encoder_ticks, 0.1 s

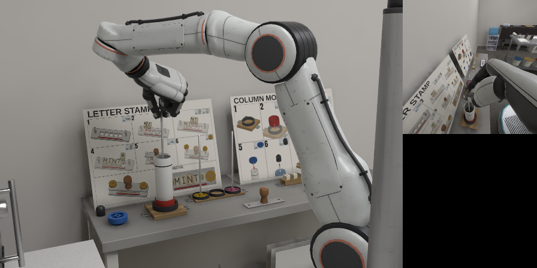R joints -8 17 76 -83 106 108, 691 -115 297, 51 -28 -82, -47 -88 1, 0, tips 21 56 177, 23 78 178, 9 63 91, -15 60 81, -31 59 74. Torso joints 465. Camera -251 672 515, 69 -69 -23, -71 -70 -2
1952,2242,2912,1102,3254,3272,0,21,56,177,23,78,178,9,63,91,-15,60,81,-31,59,74,465

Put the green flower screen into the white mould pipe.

1949,2254,2956,1114,3226,3340,0,22,63,175,24,71,176,9,63,91,-15,59,81,-30,58,74,465
